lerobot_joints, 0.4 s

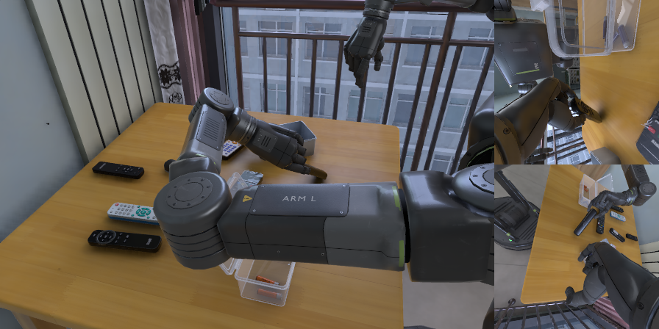R joints 118 62 -93 102 118 -86 -48, 448 -271 188, 0 -26 -97, 0 97 -26, 41, tips 15 8 117, 15 85 118, 7 44 74, -10 40 66, -21 39 59. L joints 89 32 -83 82 138 -90 -151, 445 35 93, -5 -73 -68, 100 -7 0, 18, tips 15 -27 124, 15 -74 125, 6 -44 65, -10 -42 58, -22 -41 52. Torso joints 173. Base. Camera 51 588 573, 57 -58 -58, -74 -67 -5
{"right_j1.pos": 118.2, "right_j2.pos": 61.7, "right_j3.pos": -93.1, "right_j4.pos": 102.2, "right_j5.pos": 117.6, "right_j6.pos": -85.8, "right_j7.pos": -47.8, "right_grip.pos": 43, "right_thumb_x.pos": 15.4, "right_thumb_y.pos": 8.3, "right_thumb_z.pos": 117.0, "right_index_x.pos": 14.8, "right_index_y.pos": 85.4, "right_index_z.pos": 117.9, "right_middle_x.pos": 6.5, "right_middle_y.pos": 43.6, "right_middle_z.pos": 74.1, "right_ring_x.pos": -10.0, "right_ring_y.pos": 40.3, "right_ring_z.pos": 66.1, "right_little_x.pos": -21.3, "right_little_y.pos": 38.5, "right_little_z.pos": 59.1, "left_j1.pos": 89.2, "left_j2.pos": 31.7, "left_j3.pos": -82.8, "left_j4.pos": 81.9, "left_j5.pos": 137.6, "left_j6.pos": -90.1, "left_j7.pos": -151.3, "left_grip.pos": 18, "left_thumb_x.pos": 15.2, "left_thumb_y.pos": -26.8, "left_thumb_z.pos": 124.2, "left_index_x.pos": 15.2, "left_index_y.pos": -74.3, "left_index_z.pos": 125.0, "left_middle_x.pos": 6.4, "left_middle_y.pos": -44.4, "left_middle_z.pos": 65.2, "left_ring_x.pos": -10.2, "left_ring_y.pos": -42.3, "left_ring_z.pos": 57.7, "left_little_x.pos": -22.0, "left_little_y.pos": -40.8, "left_little_z.pos": 52.3, "t1.pos": 173.3, "forward.pos": 0.0, "left.pos": 0.0, "turn_left.pos": 0.0}

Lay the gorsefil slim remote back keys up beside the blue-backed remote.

{"right_j1.pos": 118.2, "right_j2.pos": 61.8, "right_j3.pos": -93.1, "right_j4.pos": 102.2, "right_j5.pos": 117.6, "right_j6.pos": -85.8, "right_j7.pos": -47.7, "right_grip.pos": 43, "right_thumb_x.pos": 14.7, "right_thumb_y.pos": 8.3, "right_thumb_z.pos": 117.3, "right_index_x.pos": 14.8, "right_index_y.pos": 85.4, "right_index_z.pos": 118.0, "right_middle_x.pos": 6.6, "right_middle_y.pos": 43.7, "right_middle_z.pos": 74.2, "right_ring_x.pos": -10.1, "right_ring_y.pos": 40.3, "right_ring_z.pos": 66.1, "right_little_x.pos": -20.4, "right_little_y.pos": 38.6, "right_little_z.pos": 58.7, "left_j1.pos": 88.0, "left_j2.pos": 29.1, "left_j3.pos": -72.2, "left_j4.pos": 82.8, "left_j5.pos": 139.1, "left_j6.pos": -91.4, "left_j7.pos": -145.7, "left_grip.pos": 3, "left_thumb_x.pos": 15.0, "left_thumb_y.pos": -32.3, "left_thumb_z.pos": 123.0, "left_index_x.pos": 15.2, "left_index_y.pos": -70.3, "left_index_z.pos": 125.1, "left_middle_x.pos": 6.4, "left_middle_y.pos": -44.4, "left_middle_z.pos": 65.6, "left_ring_x.pos": -10.3, "left_ring_y.pos": -42.4, "left_ring_z.pos": 57.8, "left_little_x.pos": -21.5, "left_little_y.pos": -40.9, "left_little_z.pos": 53.8, "t1.pos": 173.2, "forward.pos": 0.0, "left.pos": -0.1, "turn_left.pos": 0.0}
